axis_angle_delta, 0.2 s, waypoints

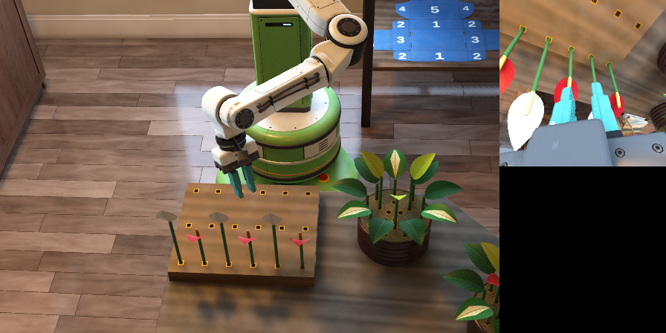R 850 -6 1021, 23 17 -96, -60 80 0, 24. Base. Camera 2089 247 2351, -70 -13 -71, -11 99 -8

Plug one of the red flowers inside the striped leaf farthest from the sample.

position: 0.9 -4.1 -1.4; rotation: -0.05 0.02 -1.00 9.5
base: 0.0 0.0 0.0
